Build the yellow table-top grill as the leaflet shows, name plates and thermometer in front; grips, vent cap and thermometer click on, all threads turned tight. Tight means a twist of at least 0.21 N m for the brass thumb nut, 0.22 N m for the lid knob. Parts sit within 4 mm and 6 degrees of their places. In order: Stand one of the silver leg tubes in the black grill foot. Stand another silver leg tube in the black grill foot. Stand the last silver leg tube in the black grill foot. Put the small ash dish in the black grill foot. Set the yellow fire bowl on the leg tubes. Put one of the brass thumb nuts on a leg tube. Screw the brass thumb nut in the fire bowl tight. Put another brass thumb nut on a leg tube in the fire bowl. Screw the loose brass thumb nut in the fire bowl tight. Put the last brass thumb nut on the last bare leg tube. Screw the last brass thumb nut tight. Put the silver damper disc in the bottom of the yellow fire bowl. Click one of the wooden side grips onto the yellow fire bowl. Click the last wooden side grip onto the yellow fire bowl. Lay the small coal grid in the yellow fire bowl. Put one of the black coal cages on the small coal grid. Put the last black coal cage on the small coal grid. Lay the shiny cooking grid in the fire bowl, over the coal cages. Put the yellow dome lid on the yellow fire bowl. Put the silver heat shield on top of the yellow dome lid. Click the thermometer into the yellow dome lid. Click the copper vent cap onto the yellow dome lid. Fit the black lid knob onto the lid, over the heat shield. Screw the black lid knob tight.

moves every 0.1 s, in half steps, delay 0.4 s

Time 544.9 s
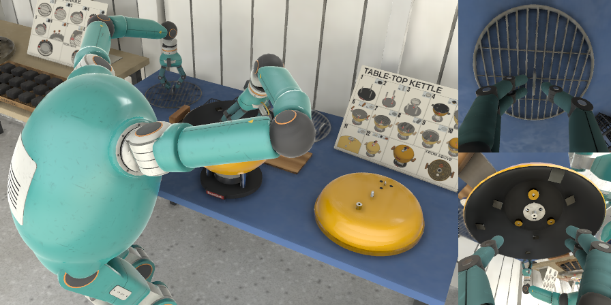C535 R509682555476588540414500449101t500440645i512558647m488558647e528631457 L441734716500600500599500489020t500518645i512481646m488481646e389654667

Lt500497501i500504501m500504501
hold
Lt500497500i500504500m500504500
Lt500495500i500506500m500506500
Li500506500m500506500
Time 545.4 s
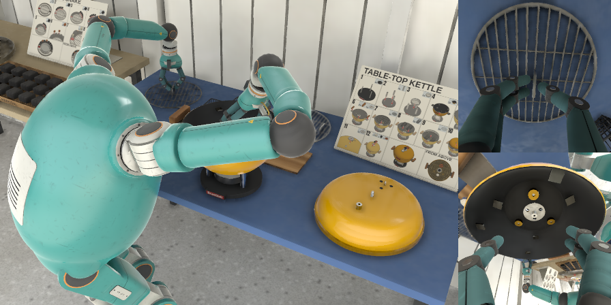C535 R509682555476588540414500449101t500440645i512558647m488558647e528631457 L440735716500600500599500488012t500514645i512485646m488485646e389655667

Lt500501500i500503500m500505500
Lt500497498i500503498m500503498
Lt500491495i500506496m500506496
Lt500486493i500509495m500509495
Lt500487494i500509496
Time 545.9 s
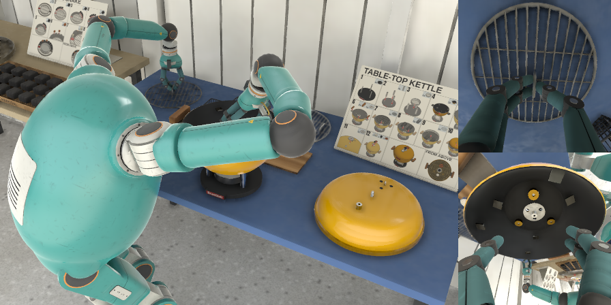C535 R509682555476588540414500449101t500440645i512558647m488558647e528631457 L440735716500600500599500488002t500510646i512491648m488491648e389655667

hold
Li500509496
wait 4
L500494500
hold
hold
hold
R508494477496500499500 L498476499
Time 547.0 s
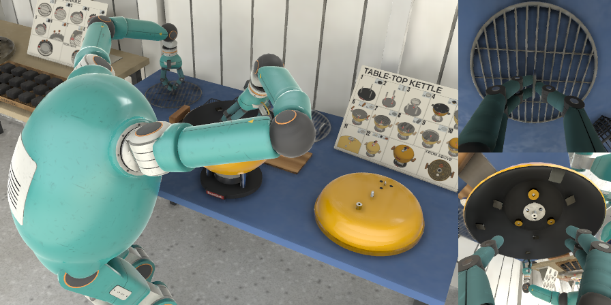C535 R509682555476588540414500449101t500440645i512558647m488558647e528631457 L441735716500600500599500488000t500508645i512492646m488492646e389655667

R519488454491500495500 L500454494
R531482428488500491500 L513438464500502500500
R538482409483500489500 L527432433500506500500
R541482400481500489500 L536428415500506500500
R544486399481498489500 L536432409499506502500
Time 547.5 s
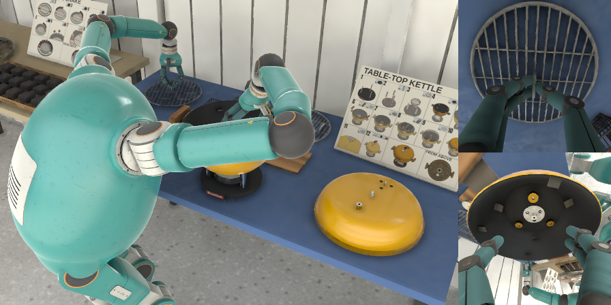C535 R510681552477589538414500449101t500440645i512558647m488558647e528631456 L440732716500600500599500488000t500508645i512492646m488492646e388654666

R544494399479498488500 L537436405497508501500
R544500397478500490500 L537436405498508499500
R544506397479500488500 L540436404498508499500
R544512399479500488500 L540434404497508501500
R541516406481500489500 L540434404497508501500
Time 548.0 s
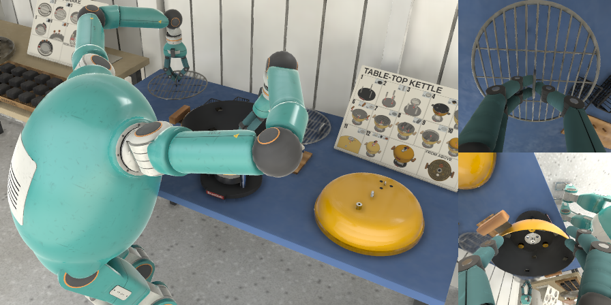C535 R521677526487596524414501448101t500440645i512558647m488558647e519630441 L448714696500600500599500483000t500507644i512492646m488492646e382645664

R537518416483500489500 L537436405498508499500e531490503
R528516436486500493500 L537436405498506499500
R518510458491500495500 L537434405497506501500
R508506479 L539436406497508501500
R502502494498500499500 L539438406500508500500
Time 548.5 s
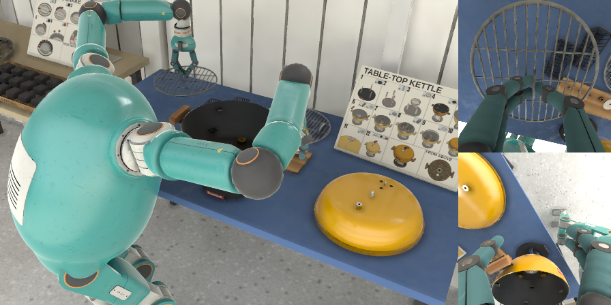C535 R533679499497600506414500449101t500440645i512558647m488558647e509632428 L459697670500600500597500476000t500507644i512492646m488492646e384642664

L539440401500508500500
L539446399497508501500e584484491
R500500500 L543460396497508501500
L544478393497508501500
L543490388498508499500e590478469
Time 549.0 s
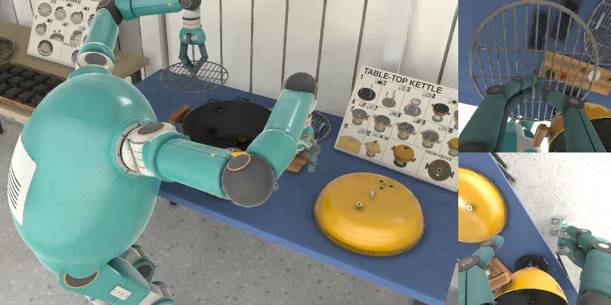C535 R536682491500600500414500448101t500440645i512558647m488558647e505633424 L469681646500600500595500470000t500507644i512492646m488492646e399640665

L543496390498510499500e587470462
L543498388498510499500e591482457
L545500389498508499500e597488446
L545500391500508500500e593490438
L545500391498510499500e587488432
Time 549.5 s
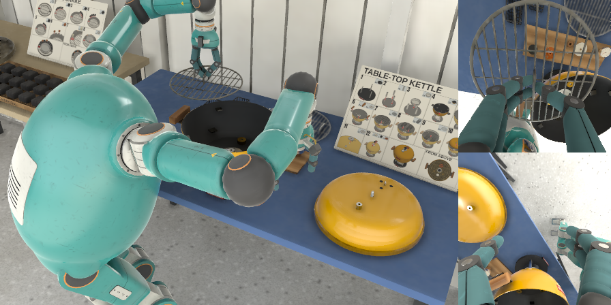C535 R536682491500600500414500449101t500440645i512558647m488558647e505633424 L482673614499600499592500462000t500507644i512492646m488492646e423636660

L543514390497508501500
L539528399498508499500
L528558425
L517576453498504499500
L508570477
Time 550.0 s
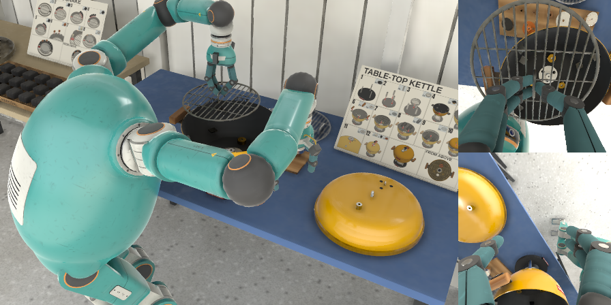C535 R536681491500600500414500449101t500440645i512558647m488558647e505633424 L494673584499600499589501454000t500507644i512492646m488492646e449632645

L502550494t500490495m500510495
L500524500
hold
hold
hold
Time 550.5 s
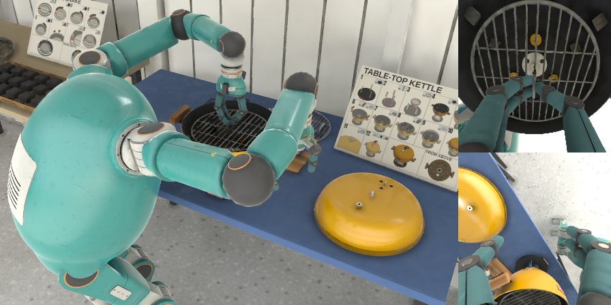C535 R536682491500600500414500449101t500440645i512558647m488558647e505633424 L500690569498600499587501451000t500507644i512492646m488492646e462639633

hold
hold
L499500502
hold
hold
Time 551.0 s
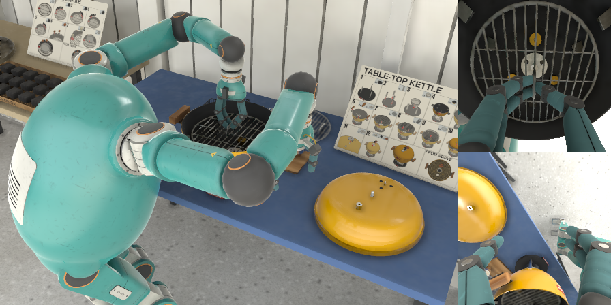C535 R536681491500600500414500449101t500440645i512558647m488558647e505633424 L500692569498600498587500451000t500507644i512492646m488492646e462641633

hold
L501516503502500501500
L503534503502502501500
L503542503
L501540503502502501500
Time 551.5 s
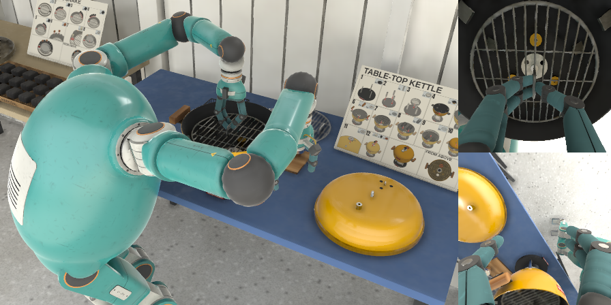C535 R536681491500600500414500449101t500440645i512558647m488558647e505633424 L500692569499600498587500451000t500507644i512492646m488492646e462641634

L499534502
L500524500
L498512499
hold
L500498500
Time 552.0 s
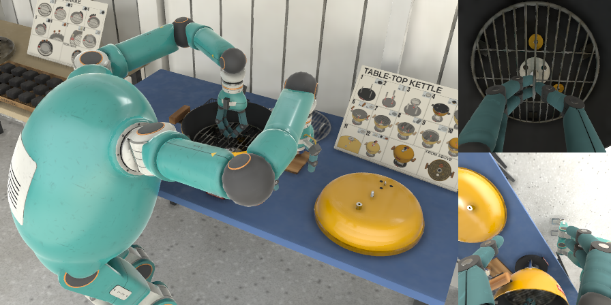C535 R536681491500600500414500449101t500440645i512558647m488558647e505633424 L500702570498600500586502449000t500507644i512492646m488492646e463646634

hold
Lt500491496m500507497
hold
hold
L500492500500498500500
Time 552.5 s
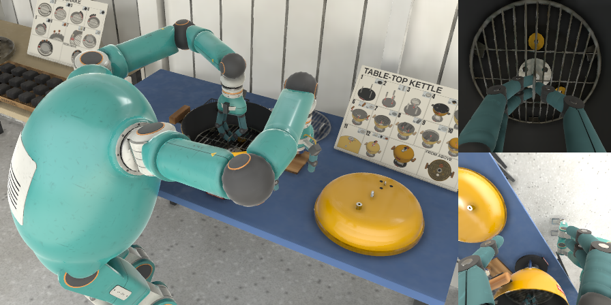C535 R536681491500600500414500449101t500440645i512558647m488558647e505633424 L500704570498600500586502449000t500506644i512494645m488494645e463648634

L500486500
L499492497500494500500
L497504497500490500500
L499512497
L500512500
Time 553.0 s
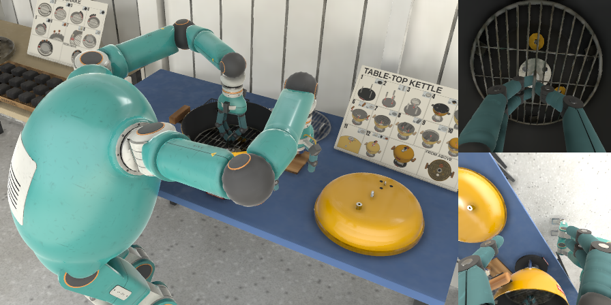C535 R536681491500600500414500449101t500440645i512558647m488558647e505633424 L500703570498600500587502450000t500505644i512495645m488494645e463647634

L500506500
hold
hold
L500500500t500496499i500503499m500503499
Lt500499500i500500501m500501500
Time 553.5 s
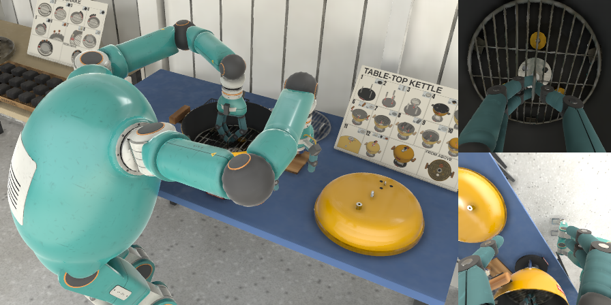C535 R536681491500600500414500449101t500440645i512558647m488558647e505633424 L500705570498600500589502454000t500505643i512495645m488495645e463648634

Lt500502500i500498500m500498500
Lt500503500i500497500m500497500
Lt500504500i500496500m500496500
L500496500t500508500i500492500m500492500
L500480500t500508501i500492501m500493501
L500464500t500507501
L500460500m500497501
L500466500i500498501e496474499
L500482500
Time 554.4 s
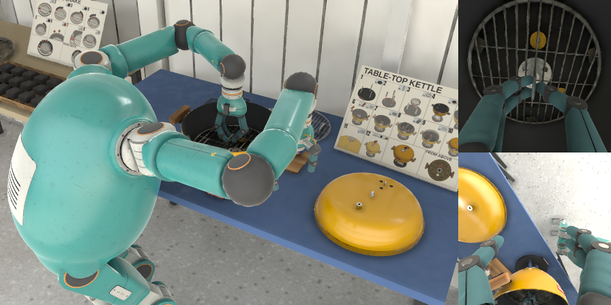C535 R536682491500600500414500449101t500440645i512558647m488558647e505633424 L500704570498600500589502454006t500512644i512489645m488488645e463648634

L500494500
hold
hold
L494486521t500505501i500496500m500495501
L489470547t500513501i500487500m500487501
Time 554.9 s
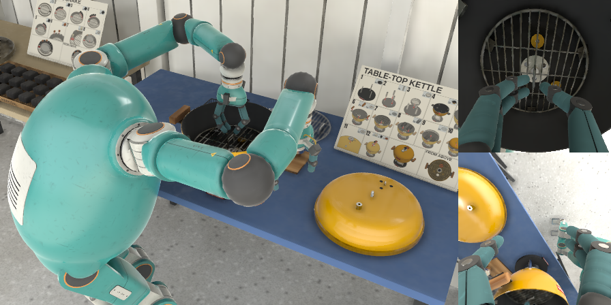C535 R536681491500600500414500449101t500440645i512558647m488558647e505633424 L500696570498600500589502454016t500517645i512484647m488484646e463643633

L481454574t500521500i500479500m500479500
L474446593t500525500i500475500m500475500
L473454603t500520499i500479499m500479499
L472468611501500498500
L470484615
L470498617i500497500m500497500
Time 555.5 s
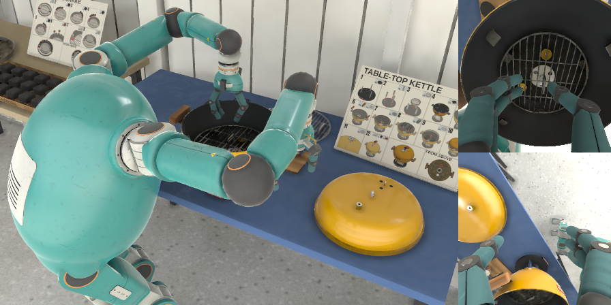C535 R536681491500600500414500449101t500440645i512558647m488558647e505633424 L498690579498600500589502454039t500529646i512473647m488473647e456640640

L471516613502500501500t500501500e413508545
L473532607e418512536
L475554597e429524529
L478574588e436526523
L479584586e442528519
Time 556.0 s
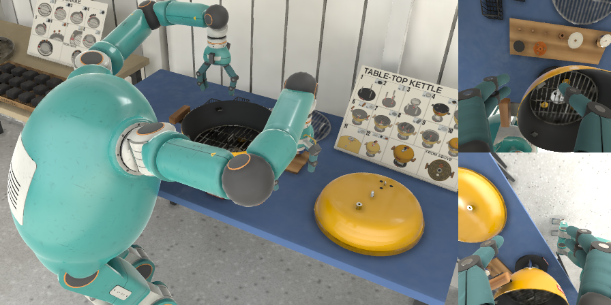C535 R536681491500600500414500449101t500440645i512558647m488558647e505633424 L489683609499600499589500454079t500549645i512452646m488452646e434639657

L480582584501500498500
L478586583501500498500
L480578584
L479580580
L482574572
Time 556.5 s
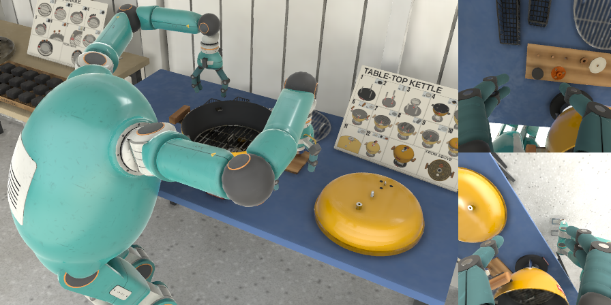C535 R536682491500600500414500449101t500440645i512558647m488558647e505633424 L482702638499600499589501454081t500549645i512451646m488452647e414645664

L486556555
L491538535
L496520516
hold
hold
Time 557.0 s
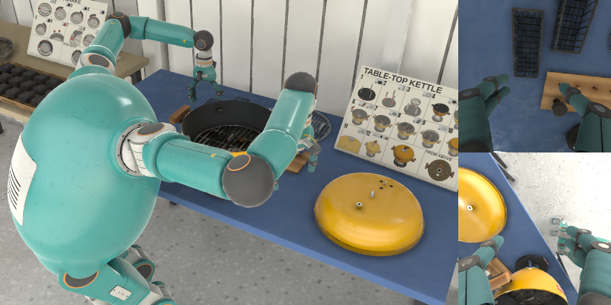C535 R536681491500600500414500449101t500440645i512558647m488558647e505634424 L477721658499600499589500454081t500549645i512451646m488452647e404652667

hold
hold
L496512505501502498500t500495500i500505500m500504500
L495524509501504498500m500505500
L495532507i500505500m500505500
L499532502t500498500i500505500m500505500
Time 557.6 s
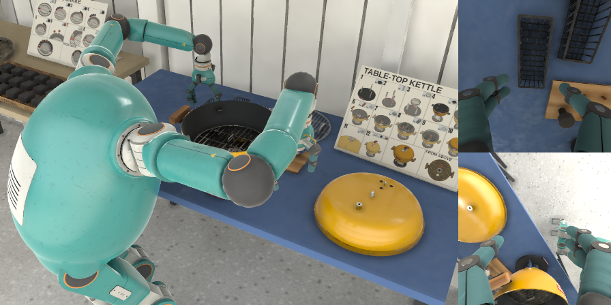C535 R536681491500600500414500449101t500440645i512558647m488558647e505634424 L476726663500600500589500454081t500549645i512451646m488452647e403654667

L500530500t500498500i500505500m500505500
L500524500t500495500i500505500m500505500
L500512500i500505500m500505500
Lt500495500i500505500m500505500
Lt500495500i500505500m500505500
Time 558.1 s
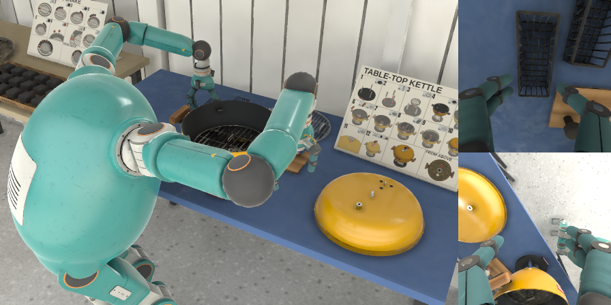C535 R536681491500600500414500449101t500440645i512558647m488558647e505634424 L475733664500600500588500452070t500544645i512458646m488458646e402656667

Lt500495500i500505500m500505500
Lt500495500i500505500m500505500
Lt500500501i500501500m500501500
Lt500497500i500502500m500502500
Lt500492499i500505499m500505499
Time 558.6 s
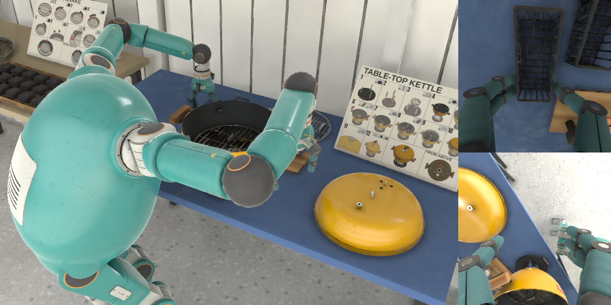C535 R536681491500600500414500449101t500440645i512558647m488558647e505634424 L475736664500600500588500452056t500537645i512465647m488465647e403657667

Lt500489498i500507499m500507499
L500502500i500508499
Lt500489498i500509499m500509499
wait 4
L501502498
hold
hold
L500484500
L501462498
L501438492e494466498
L501422481
L503416456
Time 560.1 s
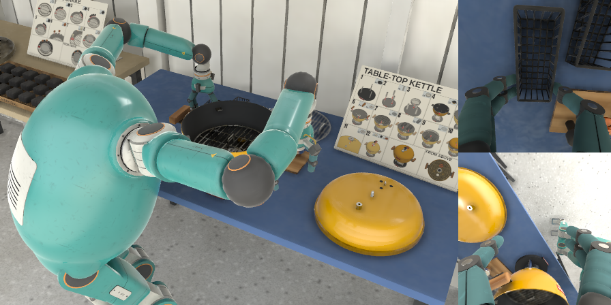C535 R536681491500600500414500449101t500440645i512558647m488558647e505634424 L475736664500600500588500452051t500535646i512467647m488467647e403658667

L504416431
L507416417
L507418413
L507420413
L508420414
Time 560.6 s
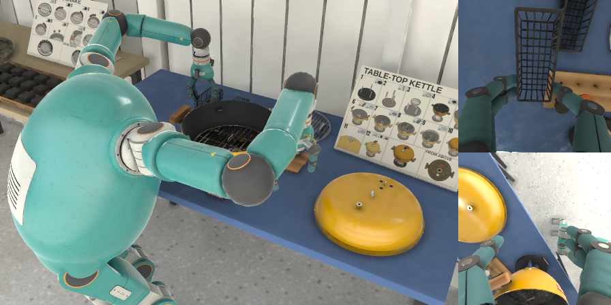C535 R536682491500600500414500449101t500440645i512558647m488558647e505633424 L475717656501600500588499452051t500535646i512467647m488467647e401650667

L507420413
L507420413497502501500e552468487
Re498498499 L507420411e556464480
L508426409e563464474
L507448400e568470472
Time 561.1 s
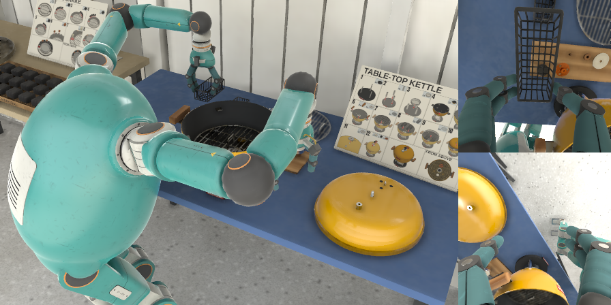C535 R536681491500600500414500449101t500440645i512558647m488558647e505633424 L477694633501600500588499452051t500535646i512467647m488467647e409644665

L509470390
L509488382
L508500381
L509506384498500499500
L509518388
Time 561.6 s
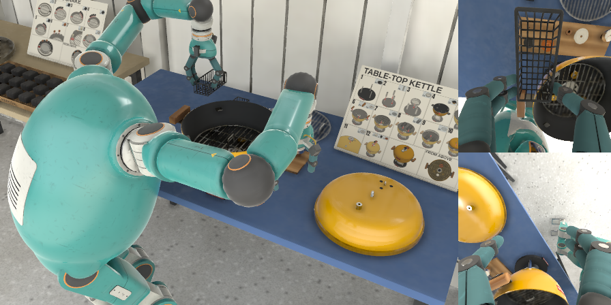C535 R536681491500600500414500449101t500440645i512558647m488558647e505634424 L479676607501600500588499452051t500535646i512467647m488467647e425635659

L506546408498502499500e566508450
L505568436e545518463
L502566467498500499500e528526483
L500548487
L499526497
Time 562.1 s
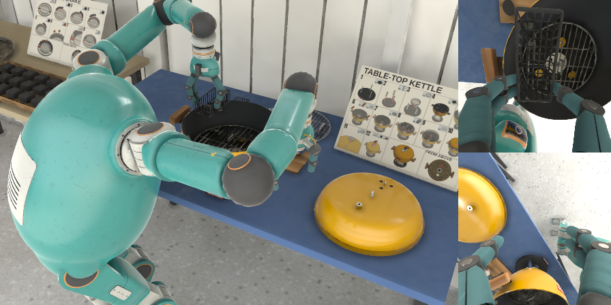C535 R536681491500600500414500449101t500440645i512558647m488558647e505633424 L482679575501600500587499451051t500535646i512467647m488467647e449631644

hold
hold
hold
hold
hold
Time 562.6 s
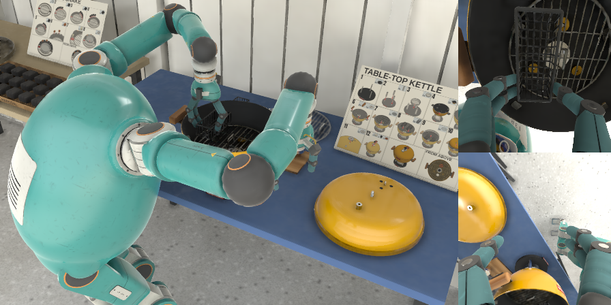C535 R536681491500600500414500449101t500440645i512558647m488558647e505633424 L482692569501600499587499451051t500535646i512467647m488467647e456636639

L502498501
hold
L500498500
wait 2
L500516500504500500500
L500532500507500498500
L501540498507500498500
L501538498504498500500
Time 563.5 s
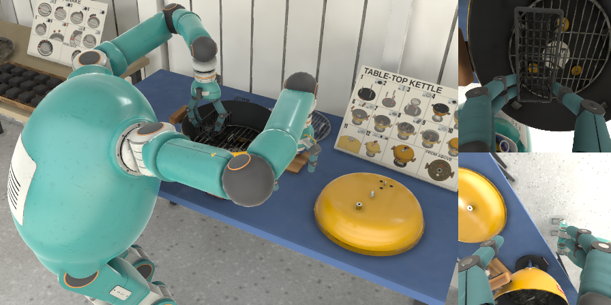C535 R536681491500600500414500449101t500440645i512558647m488558647e505633424 L482691569501600499587499451051t500535646i512467647m488467647e456636639

L500532500
L500524500
hold
hold
hold
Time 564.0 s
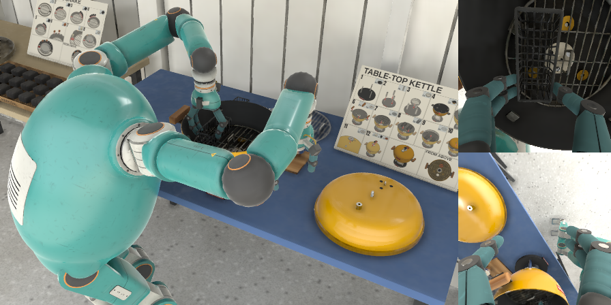C535 R536681491500600500414500449101t500440645i512558647m488558647e505633424 L482699569502600504588500452051t500535646i512467647m488467647e459640638

Lt500492499i500507499m500506499
Lt500497500i500502500m500502500
Lt500501500i500499500m500499500
Lt500502500i500498500m500498500
Lt500503500i500497500m500497500
L500496500t500504500i500496500m500496500
L500482500t500506500i500493500m500493500
L500468500
L500464500
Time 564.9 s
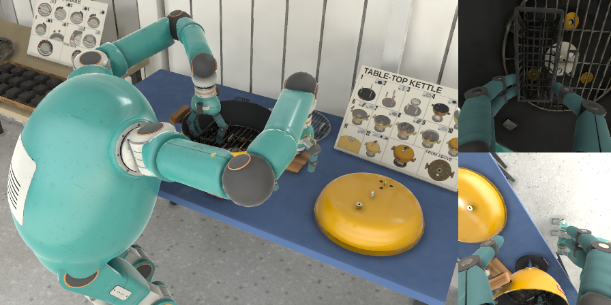C535 R536681491500600500414500449101t500440645i512558647m488558647e505633424 L482702569502600504588500452055t500537646i512465647m488465647e459641638

L500468500t500501500m500499500
L500482500
hold
hold
L503480514t500504500i500496500m500495500
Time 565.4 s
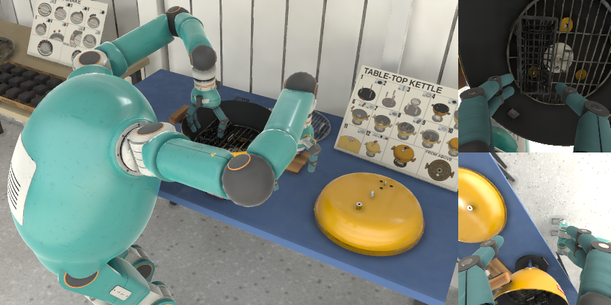C535 R536681491500600500414500449101t500440645i512558647m488558647e505633424 L482696569502600504588500452068t500543646i512458647m488458647e458638638

L507460532t500506500i500494500m500493500
L513452562500502500500
L520458590
L524472609e432498556
L525484616500502500500e432504552
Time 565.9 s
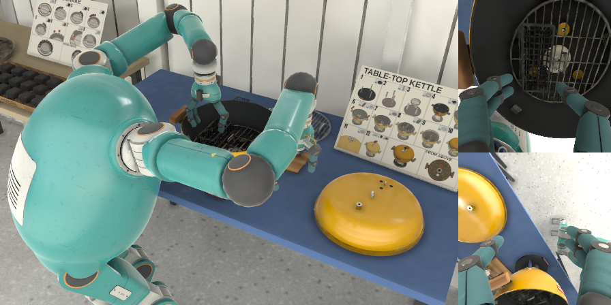C535 R536682491500600500414500449101t500440645i512558647m488558647e505633424 L483691571502600504588500452072t500545646i512456647m488456647e457636638

L525494618e436510547
L525502616500502500500
L526510614500502500500
L525522612
L524542607500502500500
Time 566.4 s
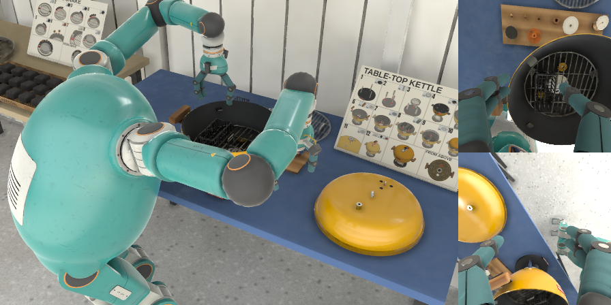C535 R536682491500600500414500449101t500440645i512558647m488558647e505633424 L488683598502600503587500450080t500549646i512452647m488452647e442635651

L523560600
L520568595
L521568593500502500500
L521570593
L521572593
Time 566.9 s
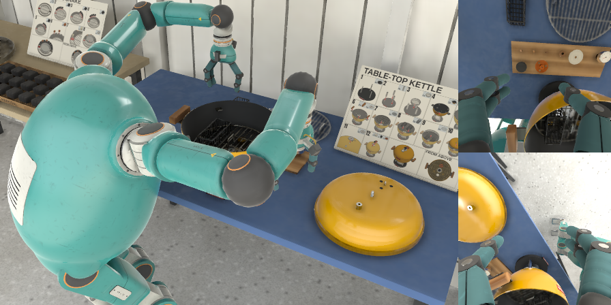C535 R536681491500600500414500449101t500440645i512558647m488558647e505633424 L495690628501600501586500449080t500549646i512452647m488452647e429641659

L521572593
L521570593500502500500
L521566589
L518562577
L515550559
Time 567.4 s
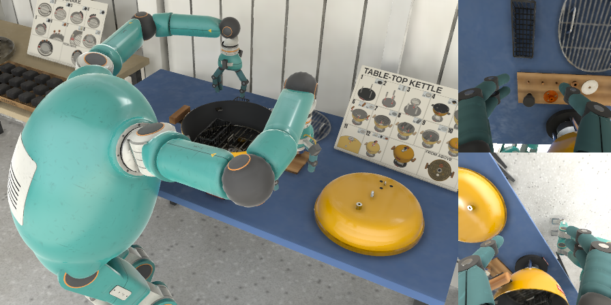C535 R536681491500600500414500449101t500440645i512558647m488558647e505633424 L500709654500600500585500448080t500549646i512452647m488452647e426651662

L510534538
L505516517
hold
hold
hold
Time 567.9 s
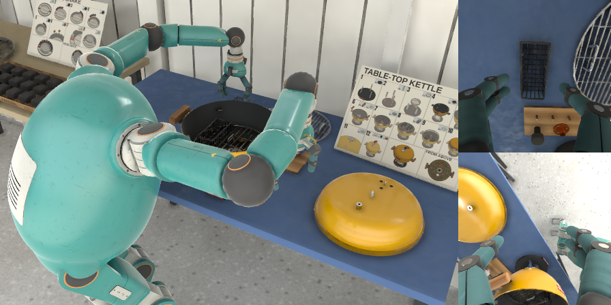C535 R536681491500600500414500449101t500440645i512558647m488558647e505633424 L505725675500600500585500447080t500549646i512452647m488452647e431660660

L501514498t500495500i500503500m500504500
L501528496t500494500i500504500
L501534498m500505500e505508498
L500530500i500504500m500505500
L501526498t500497500i500504500m500505500
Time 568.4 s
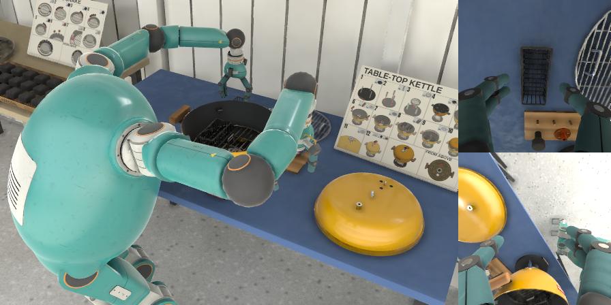C535 R536681491500600500414500449101t500440645i512558647m488558647e505633424 L505727676500600500585500447080t500549646i512452647m488452647e432661660

L501524498t500496500i500504500m500505500
L500514500t500496500i500505500m500505500
Lt500495500i500505500m500505500
Lt500495500i500505500m500505500
Lt500495500i500505500m500505500
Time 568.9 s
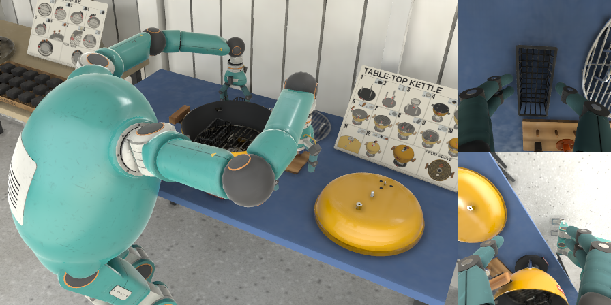C535 R536681491500600500414500449101t500440645i512558647m488558647e505633424 L505735675500600500585500447067t500542646i512458647m488459647e433664659

Lt500495500i500505500m500505500
Lt500499500i500506500m500501500
Lt500497499i500502499m500502499
Lt500493499i500504499m500505499
Lt500489498i500506499m500508499
Lt500489498i500507499m500508499
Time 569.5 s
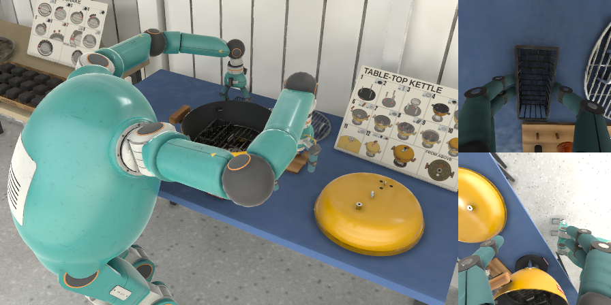C535 R536681491500600500414500449101t500440645i512558647m488558647e505633424 L505736675500600500585500447053t500536646i512465647m488465647e433665659

Lt500489498i500509499m500509499
hold
L500496500
L500480500
L501458496
L502436477
L503424456
L504416437500498500500
L504416425
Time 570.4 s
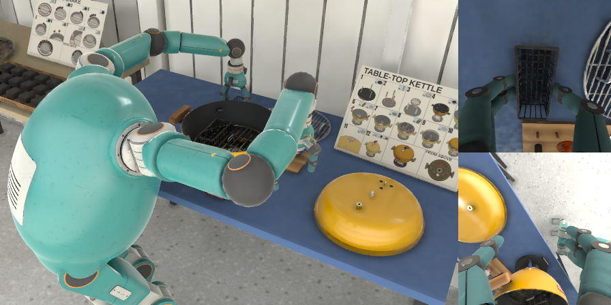C535 R536681491500600500414500449101t500440645i512558647m488558647e505633424 L505734675500600500585500447051t500534646i512466647m488466647e433664659

L506416421
L506416419
L504416419497498501500
L504416420
L506416421
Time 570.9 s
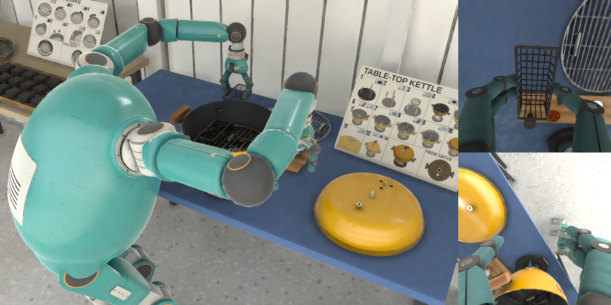C535 R536681491500600500414500449101t500440645i512558647m488558647e505633424 L506714662500600501585500448051t500534646i512466647m488466647e431654660

L506418419
L505420417
L505428412500498500500e534460470
L506452402e538468467
L508476392e544476463
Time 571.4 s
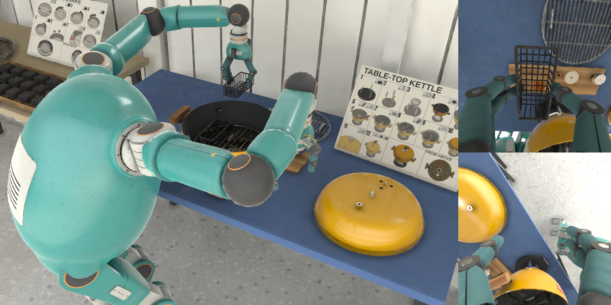C535 R536681491500600500414500449101t500440645i512558647m488558647e505633424 L508691640500600500586500449051t500534646i512466647m488466647e435644657

L508492386497498501500
L506500385
L506504385
L508510386
L508530392500498500500
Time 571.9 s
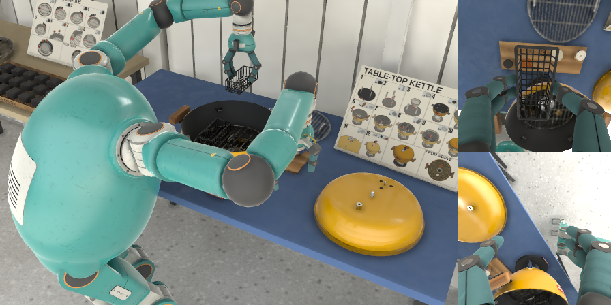C535 R536681491500600500414500449101t500440645i512558647m488558647e505633424 L509675614501600501586500449051t500534646i512466647m488466647e445635648

L506546398
L506556408498498499500
L506556421
L504544442
L501530462
